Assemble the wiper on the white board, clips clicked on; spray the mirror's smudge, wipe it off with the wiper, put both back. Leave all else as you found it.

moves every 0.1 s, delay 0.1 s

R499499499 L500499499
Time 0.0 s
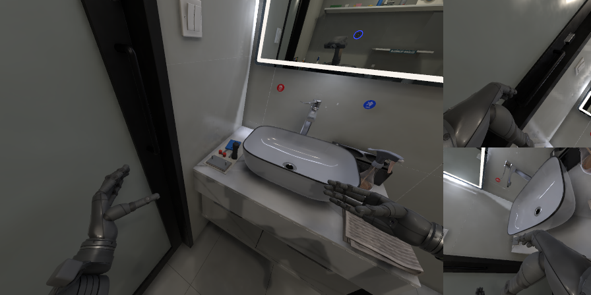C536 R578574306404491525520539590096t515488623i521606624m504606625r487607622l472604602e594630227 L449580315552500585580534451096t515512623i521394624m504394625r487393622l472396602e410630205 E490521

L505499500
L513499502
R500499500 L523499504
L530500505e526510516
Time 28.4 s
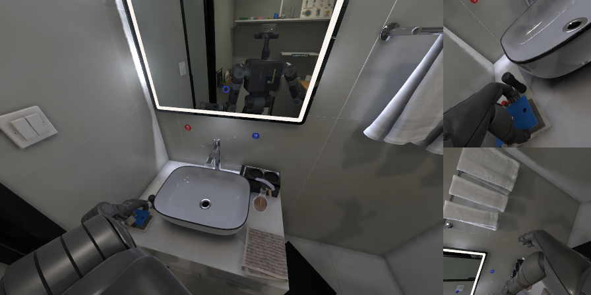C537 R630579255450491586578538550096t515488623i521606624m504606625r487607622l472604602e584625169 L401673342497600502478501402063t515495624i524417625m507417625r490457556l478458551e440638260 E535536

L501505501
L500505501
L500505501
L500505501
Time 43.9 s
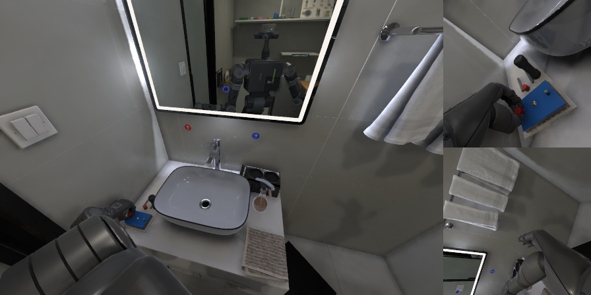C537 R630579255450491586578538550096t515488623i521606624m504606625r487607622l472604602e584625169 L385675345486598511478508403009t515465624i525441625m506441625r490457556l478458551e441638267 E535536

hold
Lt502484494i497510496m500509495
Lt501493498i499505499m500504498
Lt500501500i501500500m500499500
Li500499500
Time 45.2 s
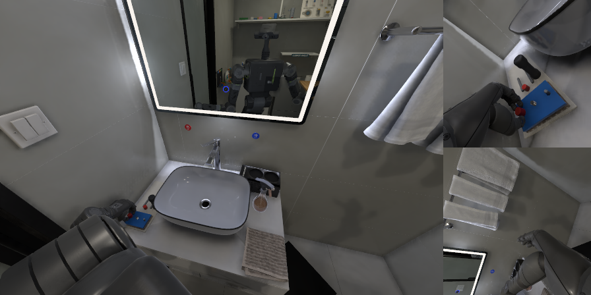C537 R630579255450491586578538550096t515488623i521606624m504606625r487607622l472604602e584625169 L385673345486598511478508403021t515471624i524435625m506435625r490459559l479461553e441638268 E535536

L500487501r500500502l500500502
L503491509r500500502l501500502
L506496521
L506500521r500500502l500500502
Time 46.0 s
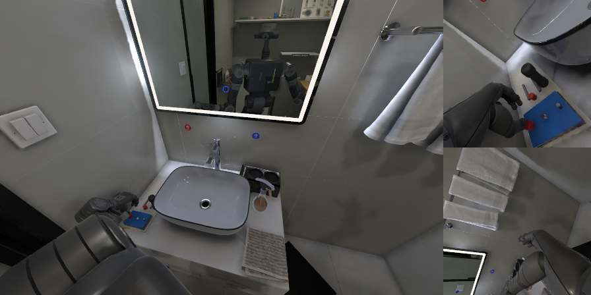C537 R630579255450491586578538550096t515488623i521606624m504606625r487607622l472604602e584625169 L387670351486598512478508403025t515473624i523433625m506433625r490460565l479461559e440637272 E535536

L502516498
L501516499t502503501
L501515500t503505502
L500511501t504506502
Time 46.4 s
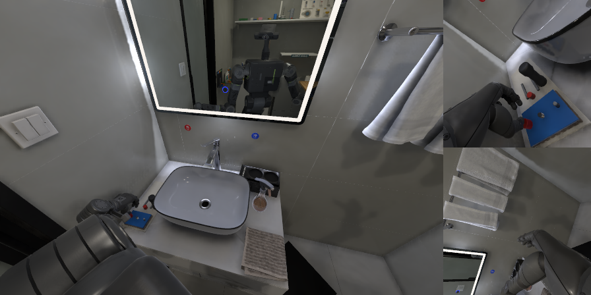C537 R630580255450490586578539550096t515488623i521606624m504606625r487607622l472604602e583625170 L386671352485598512479508403022t512470623i523433625m506433625r490460566l479461559e440638273 E535536

L500506501t504507503e503500501
L499500501t505507503e502500502
L500494501t505507502
L500493500
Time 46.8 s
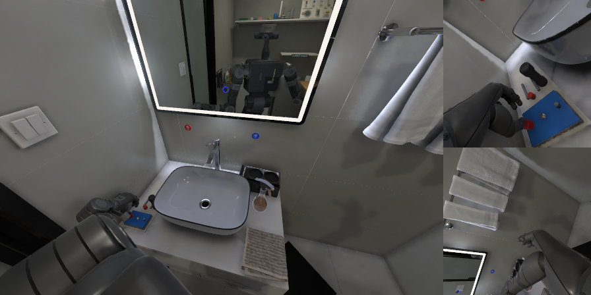C537 R630579255450491586578538550096t515488623i521606624m504606625r487607622l472604602e584625169 L387670351486598511478508403025t515473625i523433625m506433625r490460566l479461559e441637272 E535536

Lt501502500
Lt498497499
hold
Lt498498499i500499500m500499500
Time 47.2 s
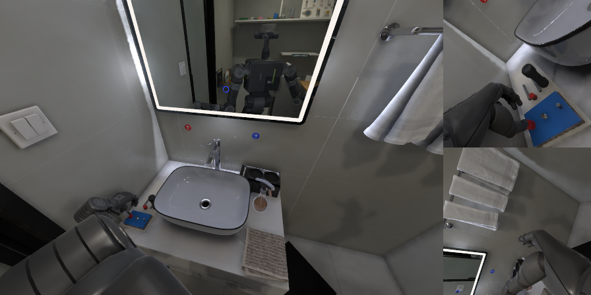C537 R630579255450491586578538550096t515488623i521606624m504606625r487607622l472604602e584625169 L387669351486598511478508403027t516475625i523433625m506433625r490460566l479461559e440637272 E535536

L501499502500496499500t499501500i500498500m500498500
L503498502500490499500
L504497502501484498500
L505497502501479498500
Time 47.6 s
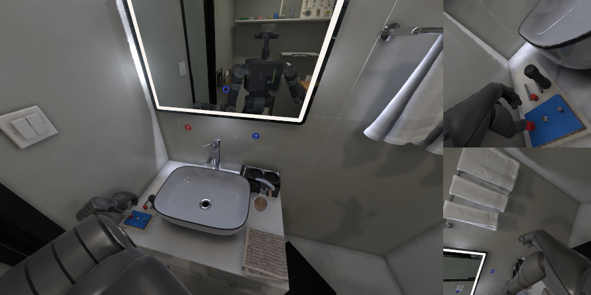C537 R630579255450491586578538550096t515488623i521606624m504606625r487607622l472604602e584625169 L388668351487599510492509401030t515476625i524431626m506431625r490460566l479461559e445638273 E535536

L505498503501475497500e534502513
L506500504502472497500e540499518
L506501504502468496500e544496522
L506502503502466496500e545491526
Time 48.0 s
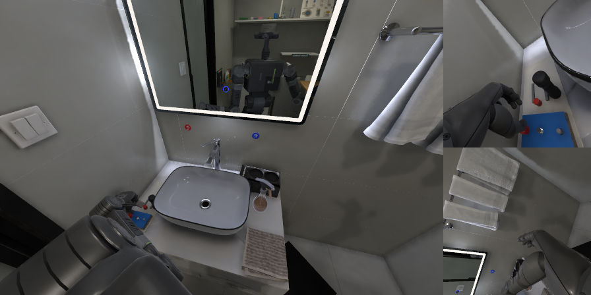C537 R630579255450491586578538550096t515488623i521606624m504606625r487607622l472604602e584625169 L390668352488599508532511406030t515476625i524431626m506431625r490460566l479461559e461638280 E535536

L505503503501469497500
L504503503501475497500
L503504502501484498500
L501504501500492499500
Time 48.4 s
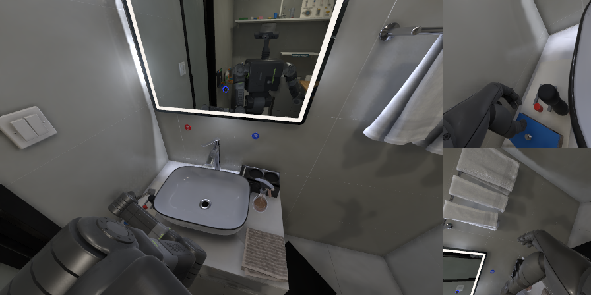C537 R630579255450491586578538550096t515488623i521606624m504606625r487607622l472604602e583625169 L391669353491599506563511423030t515476625i524431626m506431625r490460566l479461559e472634288 E535536

L500503501
hold
hold
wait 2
L506503508
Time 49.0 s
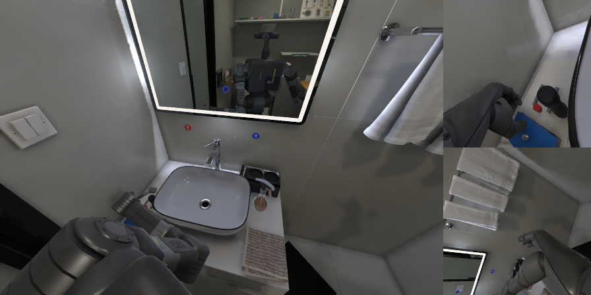C537 R630579255450491586578538550096t515488623i521606624m504606625r487607622l472604602e583625169 L391671353491599506566510425030t515476625i524431626m506431625r490460566l479461559e475633290 E535536

L512507515
L515510517
L512511514500500501500
L506514508
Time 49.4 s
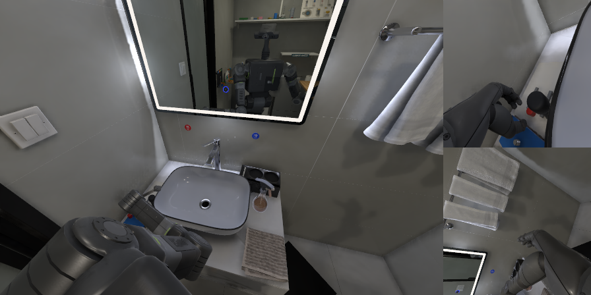C537 R630579255450491586578538550096t515488623i521606624m504606625r487607622l472604602e583625169 L396674358491599506566510425030t515476625i524431626m506431625r490460566l479461559e478632292 E535536

L502515503t500496500i500503500m500503500
L500512501t500494500i500505500m500505500
L500506501t500494500i500505500m500505500
Lt500494500i500506500m500505500
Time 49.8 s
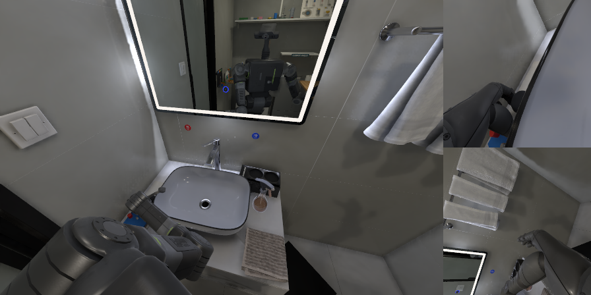C537 R630579255450491586578538550096t515488623i521606624m504606625r487607622l472604602e583625169 L397679360490599506566511425022t515472625i524434626m506435625r490460566l479461559e478632291 E535536

L500500500t500495500i500506500m500505500
Lt500495500i500506500m500505500
Lt500499500m500505500
Lt500492497i499504498m500503498r500500499
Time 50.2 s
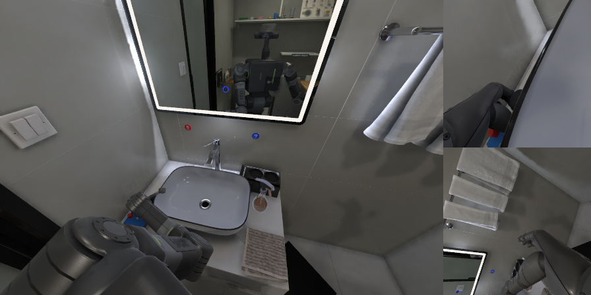C537 R630579255450491586578538550096t515488623i521606624m504606625r487607622l472604602e583625169 L397679359490599506566511426013t515468625i524440626m506439626r490460566l479461559e477632291 E535536

Lt501484494i499507497m500506496r500500497l500500498
Lt502478491i498509496m500508495l501500497
Lt502480493r500500497
Lr500500497l501499497
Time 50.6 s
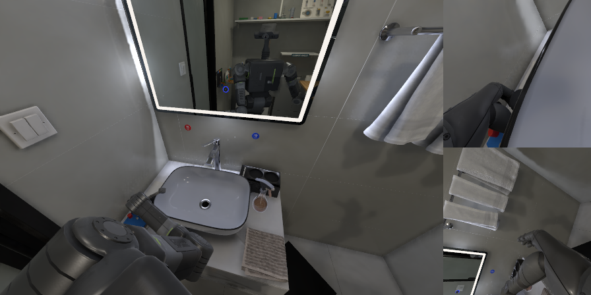C537 R630579255450491586578538550096t515488623i521606624m504606625r487607622l472604602e583625169 L397679359490599506566511425010t516465624i524440625m506440625r491460563l479461557e477632291 E535536

Li498510496m499509496
L500498501r499500497l500500498
L500490501r499500497l500500498
L500482500500501500500
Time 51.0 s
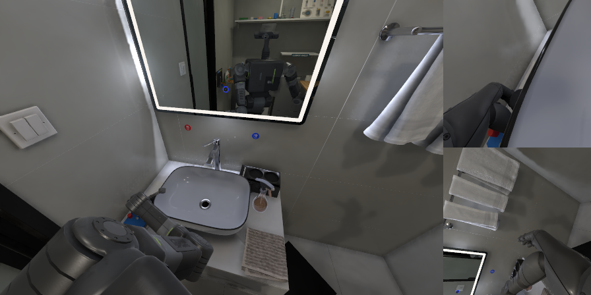C537 R630579255450491586578538550096t515488623i521606624m504606625r487607622l472604602e583625169 L397679359490599506566511425010t515466624i523440625m506440625r490460560l479460554e478632291 E535536

L501479495500504500500i499510497r500499498l500499498
L503481488500508500500
L505484475500516500500e491511472
L508487467500523500500r500499499l500499499
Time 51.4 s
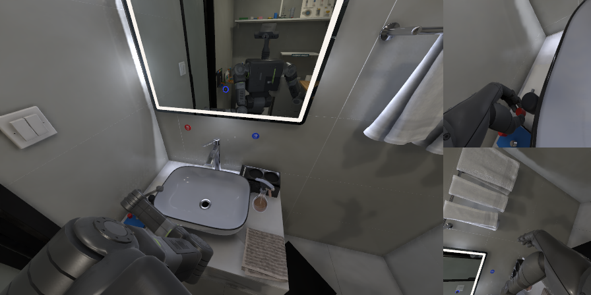C537 R630579255450491586578538550096t515488623i521606624m504606625r487607622l472604602e583625169 L397670356491599507559511420010t516465624i524440625m506440625r490459558l478459552e476634285 E535536

L508490467500523500500
L506491472500520499500
L504494482499513499500r500499499
L502497491499507500500
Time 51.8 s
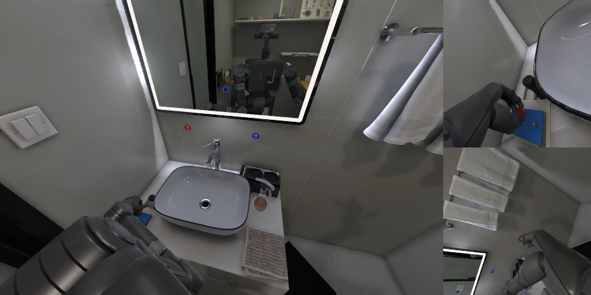C537 R630579255450491586578538550096t515488623i521606624m504606625r487607622l472604602e583625169 L400666343493599509532511406010t516465624i525441625m506440625r490458557l478458551e469638271 E535536

L502499498500503500500
hold
hold
hold
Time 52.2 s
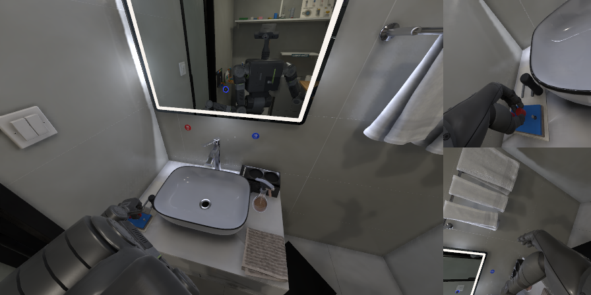C537 R630579255450491586578538550096t515488623i521606624m504606625r487607622l472604602e583625169 L401666341493599509528511405010t516465624i525441625m506440625r490458556l478458551e469639269 E535536

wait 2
L500505506498498500500
L501510510497497501500e501500504
L504509506e500500495
L507505498500500501500e501501485
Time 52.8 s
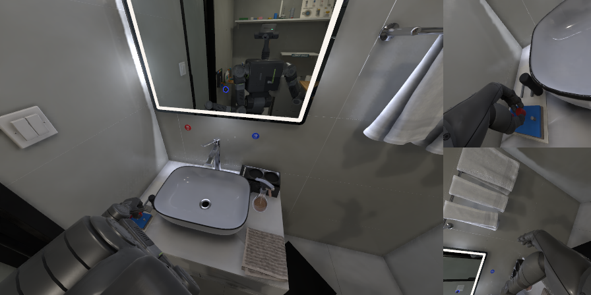C537 R630579255450491586578538550096t515488623i521606624m504606625r487607622l472604602e583625169 L401668344492599507531509405010t516465624i525441625m506440625r490458556l478458551e469638270 E535536

L508502493502502501500e501501479
L508502491503503501500e500501477
L505503495502502500500i497511496m500508497e497500482
L502503499e495500489
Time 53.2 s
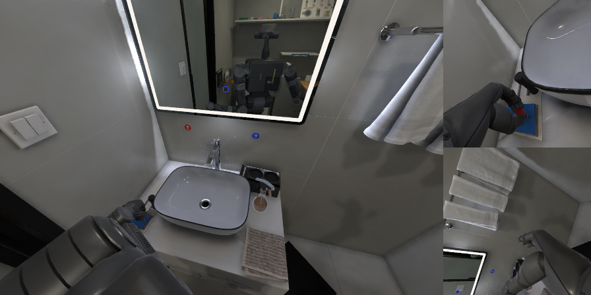C537 R630579255450491586578538550096t515488623i521606624m504606625r487607622l472604602e583625169 L404669341491599510528512405010t516465624i524441625m506440625r490458556l478458551e469639262 E535536

L500502501e496500494
hold
hold
hold
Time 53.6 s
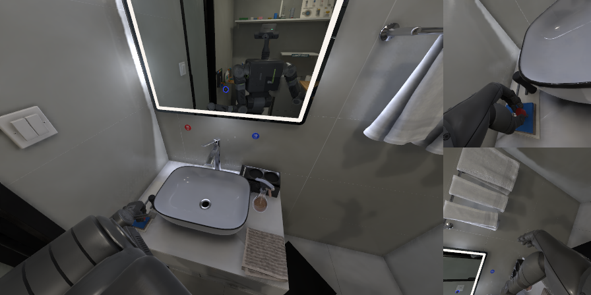C537 R630579255450491586578538550096t515488623i521606624m504606625r487607622l472604602e583625169 L405670341492599510528512405010t515465624i524440625m506440625r490458556l478458551e468639260 E535536

L500501500
L500503500e496500494
L500505500e493501491
L500505501e493501491
L500505501e493500492
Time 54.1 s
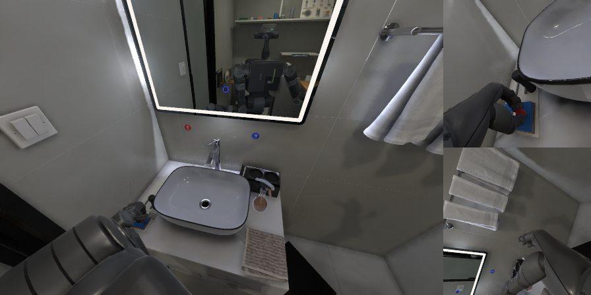C537 R630579255450491586578538550096t515488623i521606624m504606625r487607622l472604602e583625169 L405671340492599510528512405010t515465624i524440625m506440625r490458556l478458551e465639257 E535536

L500505501e493499492
L500504501e493500492
L500504501e493500492
L500503501e494500494
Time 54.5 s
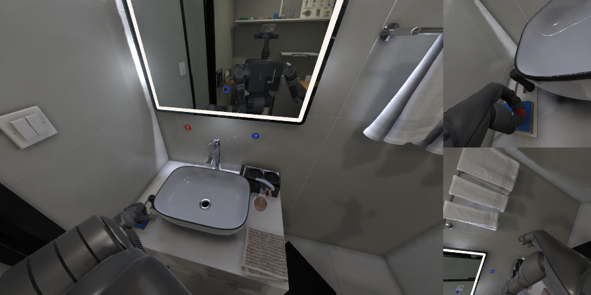C537 R630579255450491586578538550096t515488623i521606624m504606625r487607622l472604602e583625169 L405674340492599510528512405010t515465624i524440625m506440625r490458556l478458551e463639254 E535536

hold
hold
hold
Lt501490497i499506498m500504498
Lt500499500i500501500m500501500
